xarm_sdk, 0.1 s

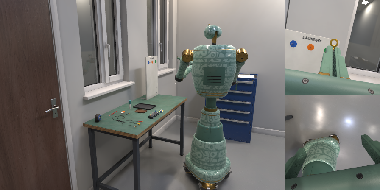R 465 -241 134, 0 0 -100, 0 -100 0, 110. L 473 363 493, 25 91 35, 97 -26 0, 3. Base. Camera -2061 160 669, 94 24 -24, 25 -97 -2
right.set_servo_cartesian([464.7, -241.5, 134.5, -180.0, 0.1, 0.0])
right.set_gripper_position(850)
left.set_servo_cartesian([473.0, 362.7, 492.8, -0.1, -69.7, -105.0])
left.set_gripper_position(26)
base.move(0.0, 0.0, 0.0)

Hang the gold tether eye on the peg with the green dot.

right.set_servo_cartesian([464.7, -241.4, 134.5, -180.0, 0.1, 0.0])
left.set_servo_cartesian([478.5, 381.8, 483.9, -0.2, -69.7, -104.9])
left.set_gripper_position(0)
base.move(0.2, -0.2, 0.0)
